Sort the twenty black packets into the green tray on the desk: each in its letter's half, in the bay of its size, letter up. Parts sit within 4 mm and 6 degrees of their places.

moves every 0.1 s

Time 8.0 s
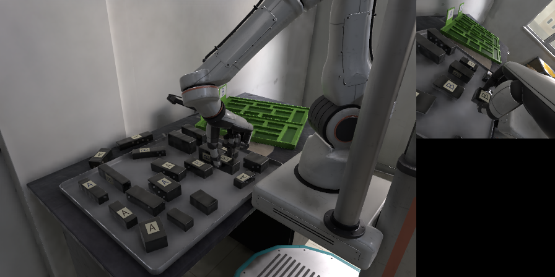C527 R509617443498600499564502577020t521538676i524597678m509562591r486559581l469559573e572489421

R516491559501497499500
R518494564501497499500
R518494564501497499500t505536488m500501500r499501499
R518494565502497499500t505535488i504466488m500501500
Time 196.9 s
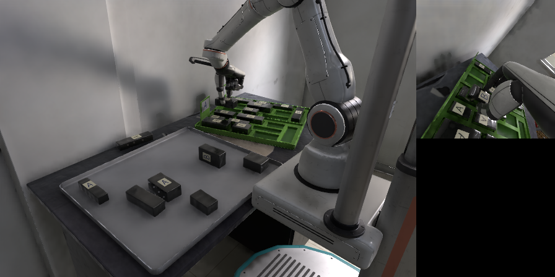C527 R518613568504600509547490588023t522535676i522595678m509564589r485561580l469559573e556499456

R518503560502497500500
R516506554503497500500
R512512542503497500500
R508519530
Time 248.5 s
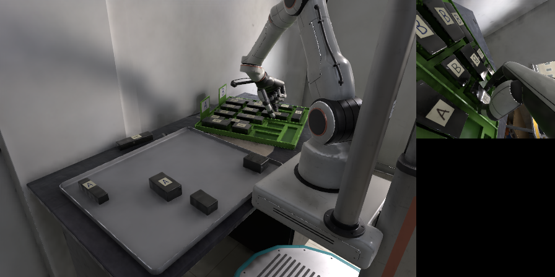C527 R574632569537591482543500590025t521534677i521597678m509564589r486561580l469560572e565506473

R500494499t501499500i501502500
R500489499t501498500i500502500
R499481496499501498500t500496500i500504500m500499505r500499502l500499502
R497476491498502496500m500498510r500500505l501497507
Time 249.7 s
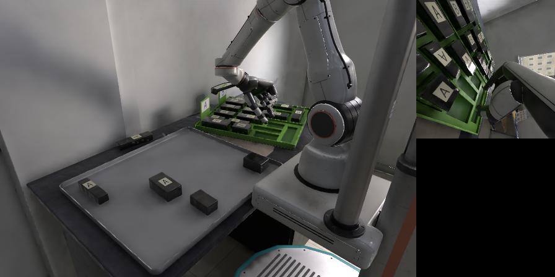C527 R557621527551581470552498585032t522529676i522603678m509561605r486558593l469555585e557498454

R475501438494505494500r500499501l501500500
R474501437494505494500
R475501439494505494500
R475501438493505494500
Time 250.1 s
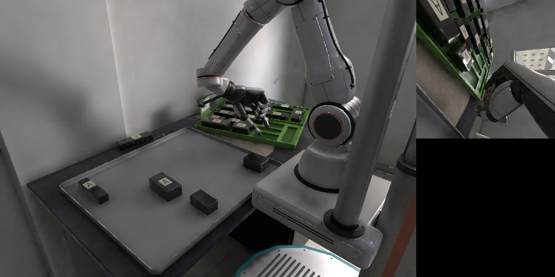C527 R547621501556574463557498582032t522530676i522603678m509561605r486557594l470555585e551498448

R475501437493505494500
R475502438493505494500
R479505446494505495500
R484508458494504496500
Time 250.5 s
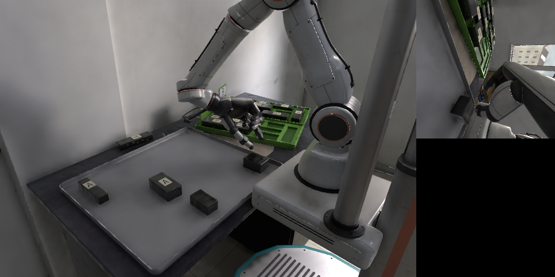C527 R536622475560566456561498579032t522529676i522603678m509561605r486557594l470555585e542500443

R490509474495504497500
R496509488
R500506497498502500500
R501502499
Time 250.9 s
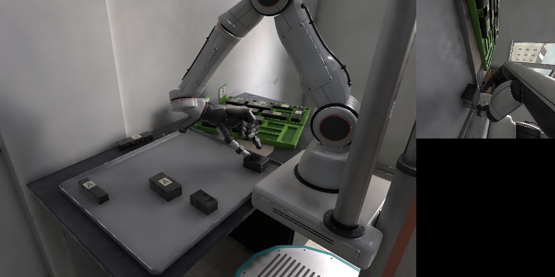C527 R534625468561562451563499578032t522529676i522603678m509561605r486557594l470555585e537503443

hold
hold
hold
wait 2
R501500501
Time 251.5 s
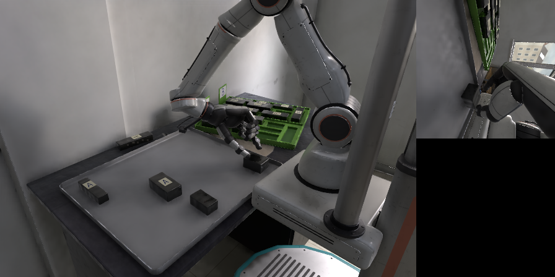C527 R534625467561562450563500577032t522529676i522603678m509561605r486557594l470555585e537503443

hold
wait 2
R501501499t500495500i500506500
R501504498500499500500t500492500i500509500
R501509498
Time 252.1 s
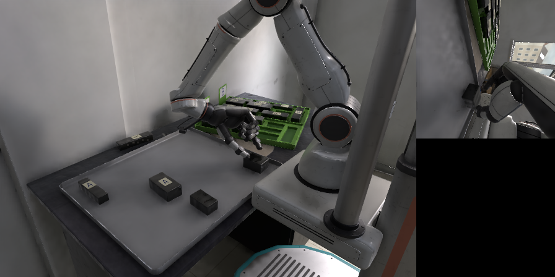C527 R534626467561562451563500578038t521526676i522608678m509562605r486557594l470555585e536503443

R501514499
R501516500
R501515500
R501509500
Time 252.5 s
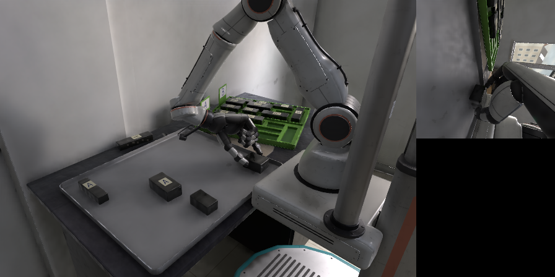C527 R534633467562562451563500578044t522522676i522612678m509562605r486557594l470555585e532506445

hold
hold
Rt500505500i500497500
Rt500510500i500492500
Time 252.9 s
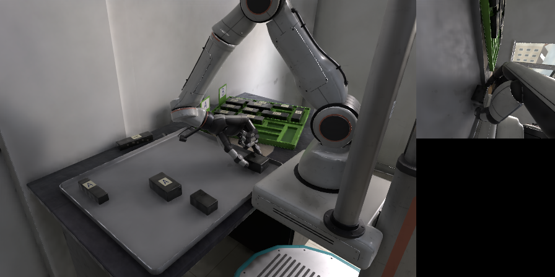C527 R534633467561562451563500578043t522522676i522611678m509562605r486557594l470555585e532507445

Rt500506500i500488500
Rt500504500i500495500
Rt500499500
Rt501514498i501488498m500500498r500500498l500501498
Rt502528493i503473493m500499495r500500496l501500496
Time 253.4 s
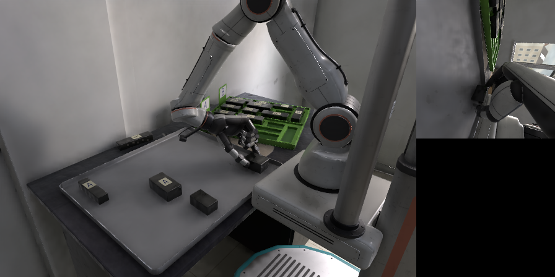C527 R534633467561562451563500578032t522529677i522603678m509562605r486557593l470555584e532507445

Rt503539489i505463489r500500496l501501496
R501499500m500500495r500500496l501501496
R501494500501501502500t503538489i505462488m500500495r500500496l501501496
R499489500503502504500r500500496
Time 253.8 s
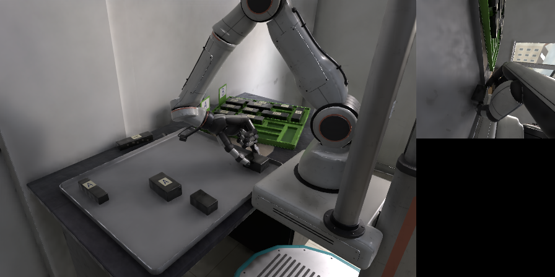C527 R534633467560563451563500578029t522532676i523602678m509561598r486557588l470557579e533506445

R492481500507505508500i504463488m500500496r500501496l500501497
R482477501512509512500t503536490i504464489m500500496r500501496l500501497
R468477502516511515500t503534491i504466490m500500496r499501496l500501497
R456480502518512517500t503533491i503467490m500501496r499501497l500501497
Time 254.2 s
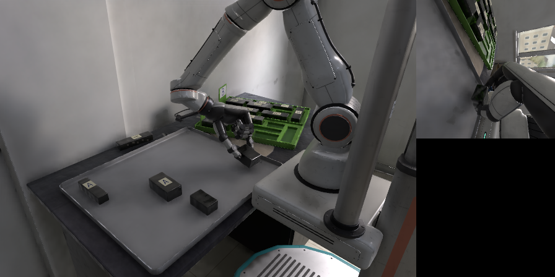C527 R524625468542580457572499569029t522532676i523602678m509561593r486558583l470558575e543499439

R452483502519513516500t503532492i503468491r499501497
R449484502520513516500t502531492i502469491m500502498r500502498l500501498
R448485501521513515500m500502498l500501499
R449488501521513514500t502530492i503470492r500502499
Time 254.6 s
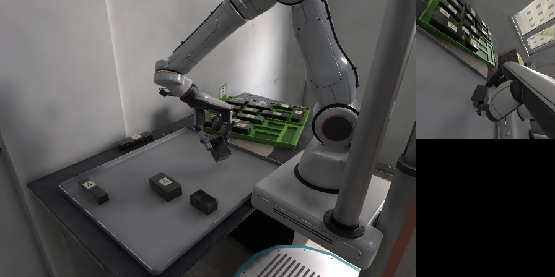C527 R501619470516596479584498554030t522531676i521602678m509563590r486559580l469559572e546496434

R447493501522513513500t502529493i504471493r499502499
R447498500523513512500t502528493i504472493
R446503500524513511500t502527493i504473493
R445506500525513510500t502526494
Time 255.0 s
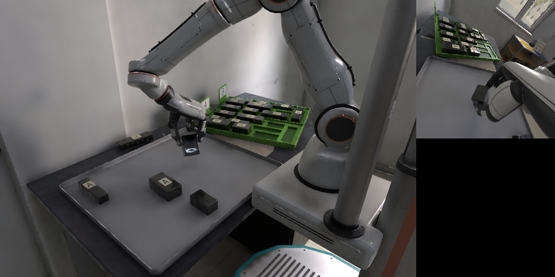C527 R476617471497599513593498536031t522531676i520602678m509564589r485561579l469560572e535501431

R445508500525512509500i505474494
R446509500524512508500t502527493i505472493
R452512500523511506500
R461515500521510505500t502530493i503470492
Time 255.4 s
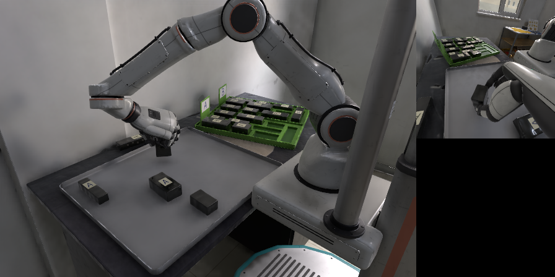C527 R453620473494588548599498516031t522531676i522602678m509564589r485561579l469560572e515518427

R477514500515506503500t502532492i503468491
R490511500510503502500
R498505501
Rt502531492i505469492
